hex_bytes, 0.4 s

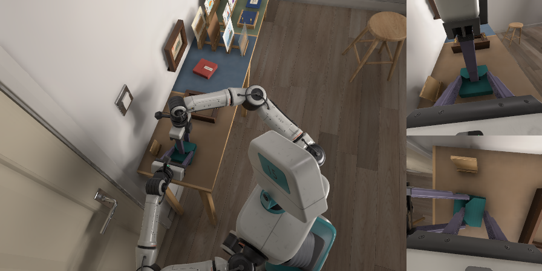R -193 1113 552, -4 99 -14, 29 15 94, 56. L -203 1112 519, 25 57 78, 95 0 -30, 77. Base. Camera 1151, -9 88 47, 100 10 0

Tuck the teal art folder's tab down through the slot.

7FF7F48296B27F9803914800800800800800800664800800800
